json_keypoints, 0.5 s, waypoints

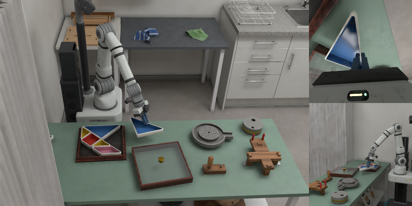R 319 -332 96, 32 -18 -93, 51 86 1, 5. Base. Camera 211 -1860 1419, 8 79 -61, 100 -7 3
{"arm": {"points": [280.3, -310.4, 207.0, 312.6, -343.2, 95.5, 325.4, -321.7, 95.7]}, "base": [0.0, 0.0, 0.000]}

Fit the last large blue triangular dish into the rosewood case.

{"arm": {"points": [216.6, -332.3, 220.0, 228.4, -376.0, 108.4, 246.2, -366.8, 108.5]}}
